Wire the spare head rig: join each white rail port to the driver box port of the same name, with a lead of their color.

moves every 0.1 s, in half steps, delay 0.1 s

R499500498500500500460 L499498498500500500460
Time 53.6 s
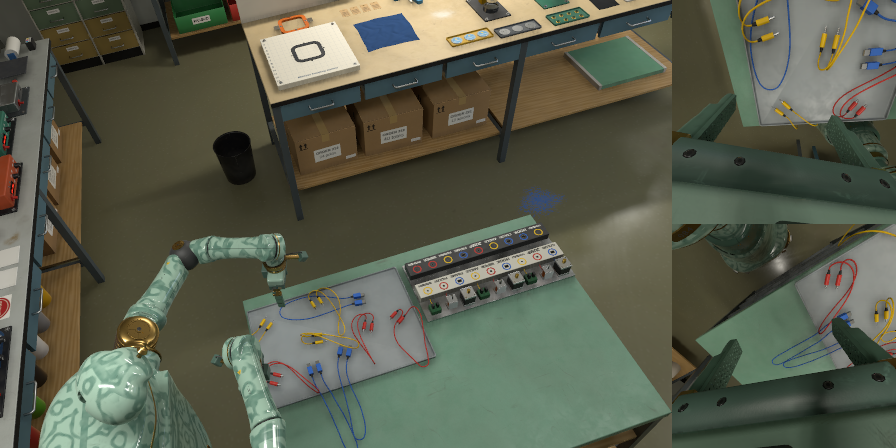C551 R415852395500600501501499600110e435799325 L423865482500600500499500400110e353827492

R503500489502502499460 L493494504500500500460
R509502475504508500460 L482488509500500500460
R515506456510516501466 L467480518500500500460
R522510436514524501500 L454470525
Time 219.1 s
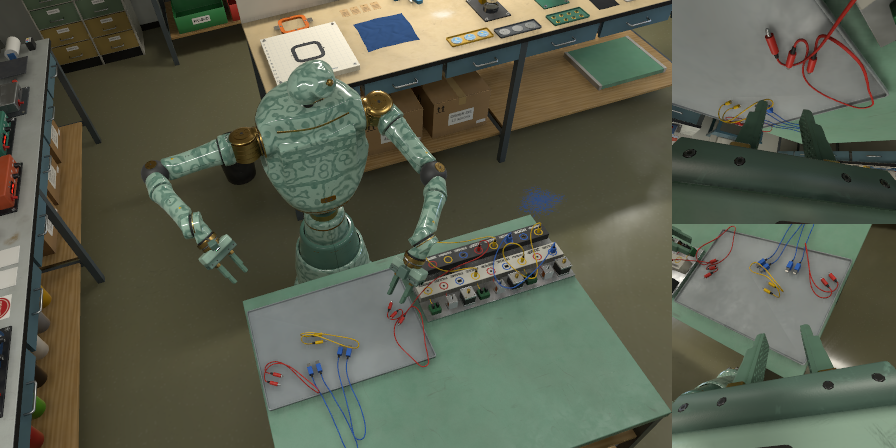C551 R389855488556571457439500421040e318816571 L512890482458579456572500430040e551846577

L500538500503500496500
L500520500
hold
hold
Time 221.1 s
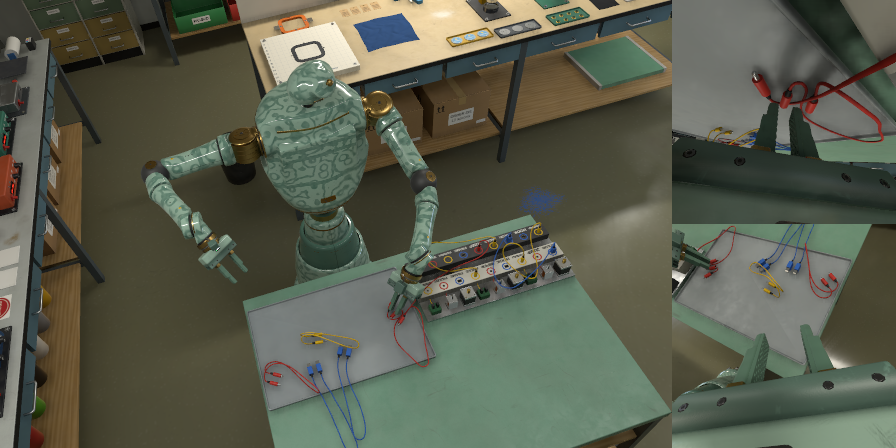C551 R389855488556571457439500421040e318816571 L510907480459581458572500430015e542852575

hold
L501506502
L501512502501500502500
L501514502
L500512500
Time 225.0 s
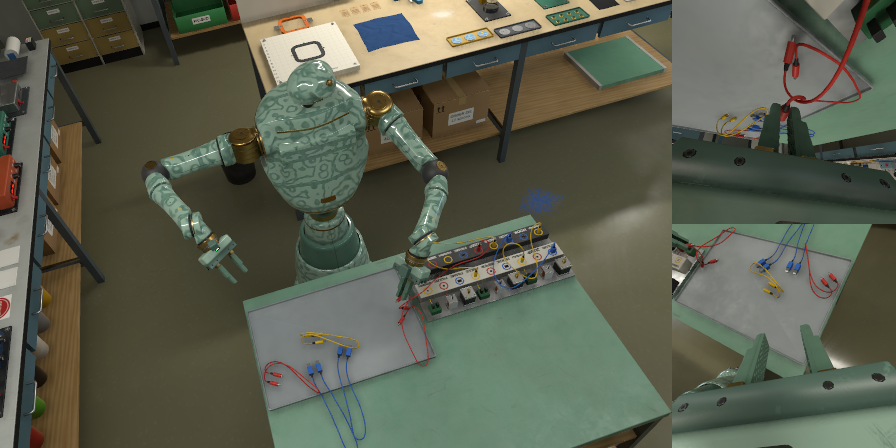C551 R389855488556571457439500421040e318816571 L518885483466582454565485426010e552845578

L606416536478532455500
L622440541478532451500
L633464544480534447500
L636484545481534444500
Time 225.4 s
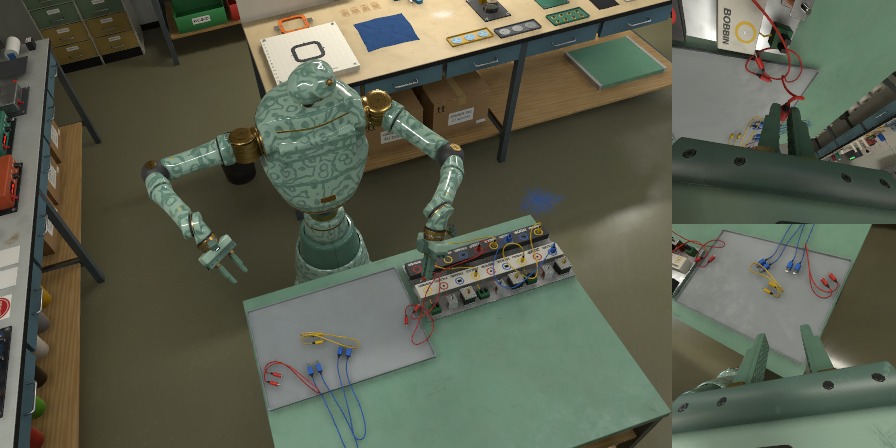C551 R389855488556571457439500421040e318816571 L540870490482582446538455419010e566836588

L639494548484536441500
L638498546487536439500
L638498546491534437500
L639498548494534435500
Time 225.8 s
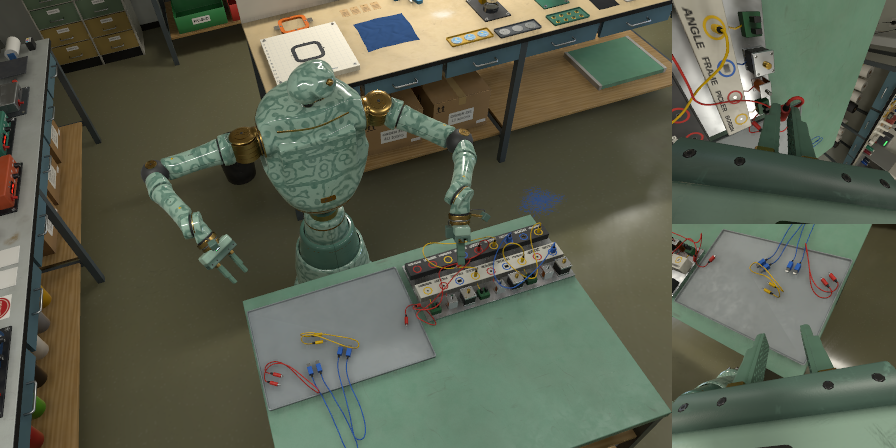C551 R389855488556571457439500421040e318816571 L569869500503580440493440420010e576834603

L637498549497534436500
L637498549500532436500
L635500548504528439500
L635504548506526440500
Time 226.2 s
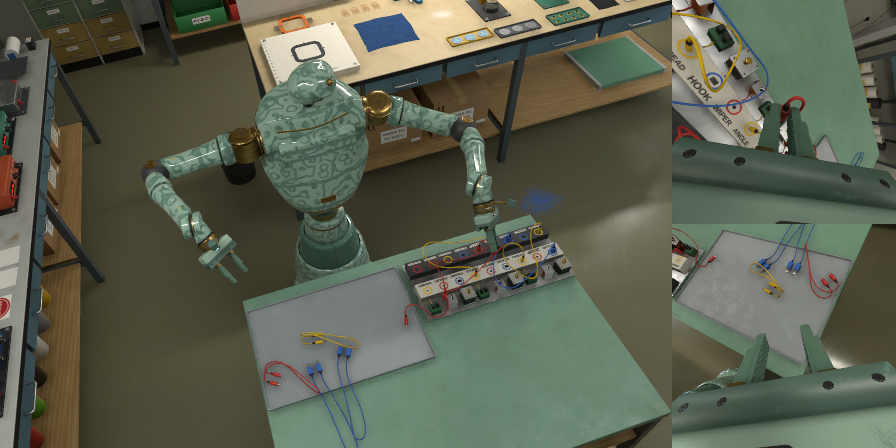C551 R389855488556571457439500421040e318816571 L598868511524573436449453428010e581832617

L632516547508522443500e509490538
L628532547510520447500e505494531
L610556541509518454500
L588578532509514461500
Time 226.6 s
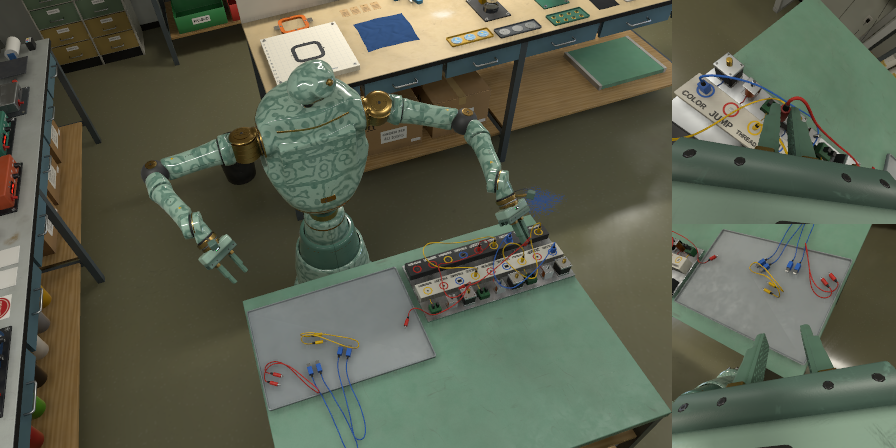C551 R389855488556571457439500421040e318816571 L625873521541564435425483436010e583831625

L560584522507508471500
L537578514504506482500
L515560508502502492500
L504544503
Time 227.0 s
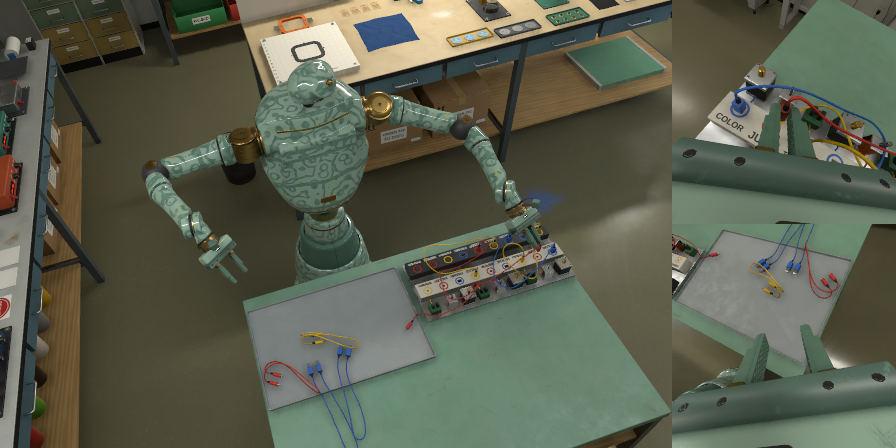C551 R389855488556571457439500421040e318816571 L637889525547559435419500441010e582836624

L500522500
hold
hold
hold
L509500513
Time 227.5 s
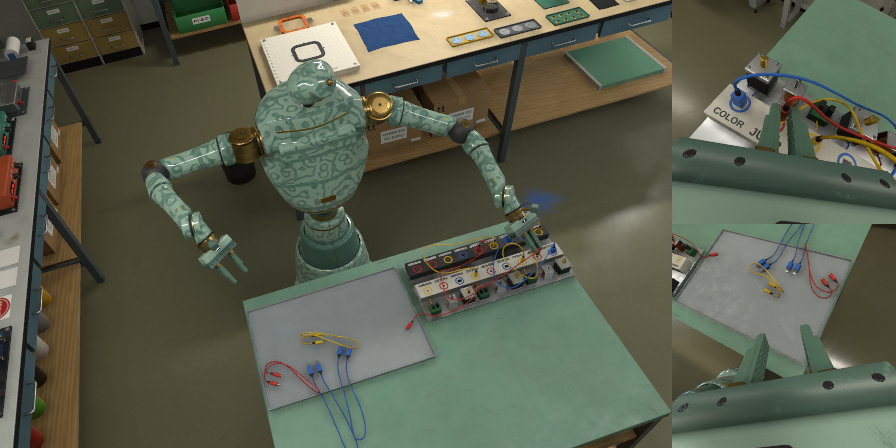C551 R389855488556571457439500421040e318816571 L637894525548559436420500440010e581839623

L519502522
L515514519
L505524509
L501518502
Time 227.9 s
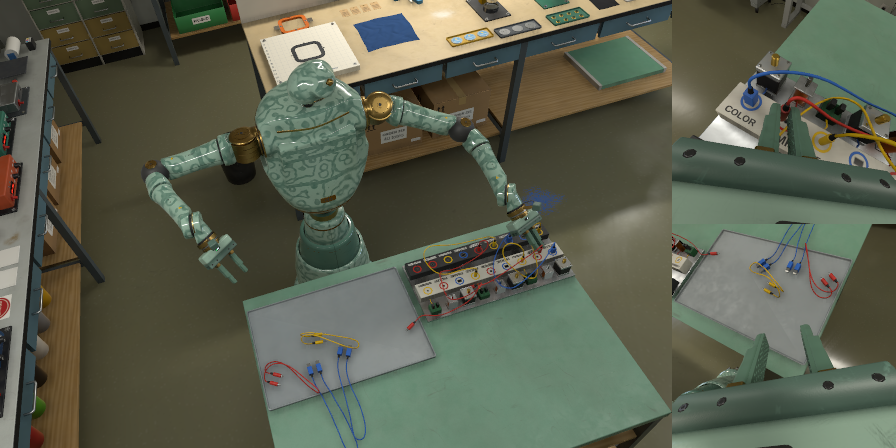C551 R389855488556571457439500421040e318816571 L639896528548559435420500440010e581839624

L500506500
hold
hold
hold
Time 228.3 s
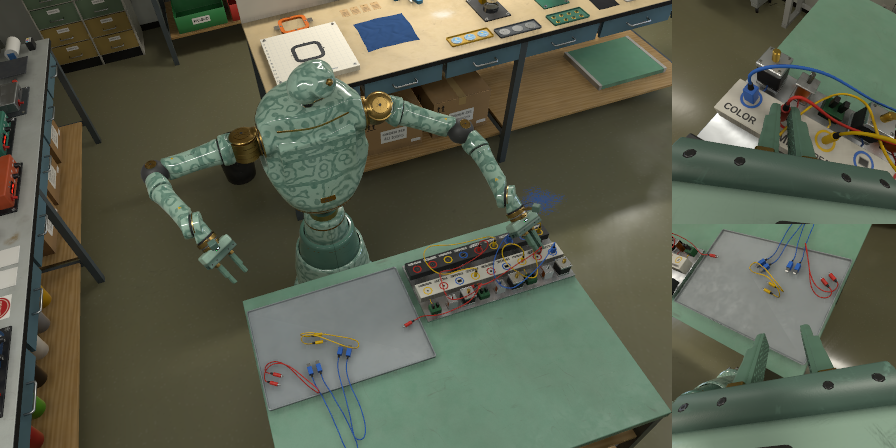C551 R389855488556571457439500421040e318816571 L639897528548559435420500440010e580840624

hold
hold
L492500493
L485498485
